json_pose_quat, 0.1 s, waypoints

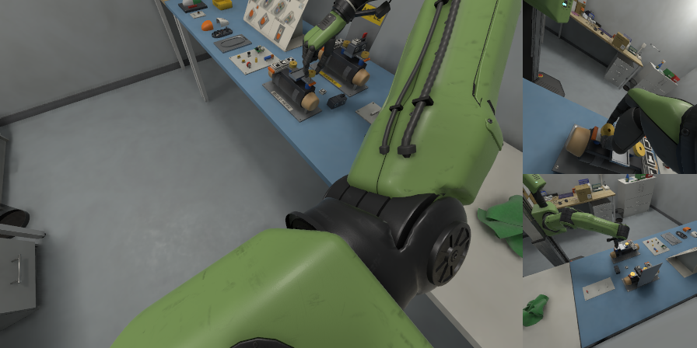R 479 -468 147, 0 2 -100, 17 99 2, 10, tips 15 29 124, 15 64 126, 6 45 63, -10 43 56. Base. Camera 105 -36 477, 40 -26 -88, -54 -84 0
{"arm": {"position": [0.479, -0.468, 0.147], "rotation": [0.000, 0.085, 0.996, 0.012], "gripper": 0.010, "thumb": [0.015, 0.029, 0.124], "index": [0.015, 0.064, 0.126], "middle": [0.006, 0.045, 0.063], "ring": [-0.010, 0.043, 0.056]}, "base": [0.000, 0.000, 0.000]}

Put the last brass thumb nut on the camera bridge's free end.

{"arm": {"position": [0.479, -0.468, 0.146], "rotation": [0.000, 0.091, 0.996, 0.011], "gripper": 0.000, "thumb": [0.017, 0.042, 0.120], "index": [0.017, 0.051, 0.121], "ring": [-0.010, 0.042, 0.056]}}
